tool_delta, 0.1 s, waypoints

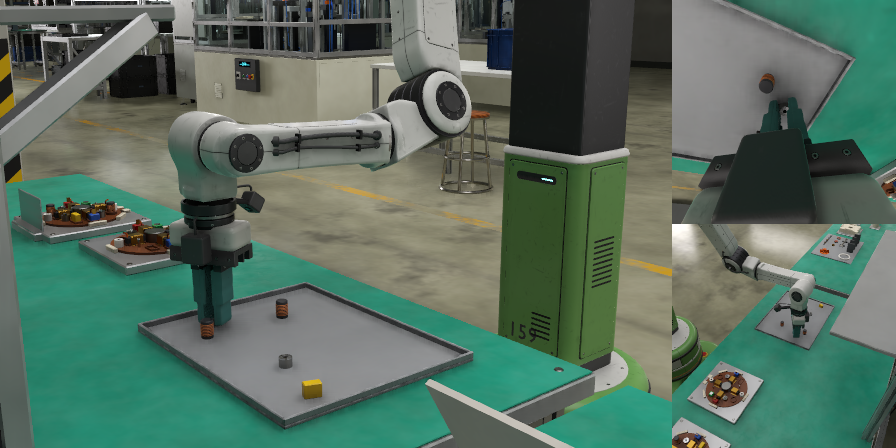R -164 389 1053, 0 100 0, -92 0 38, 14. Base. Camera 411, 0 25 97, 100 1 0

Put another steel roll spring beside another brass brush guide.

R500500500500500500486 B500500500
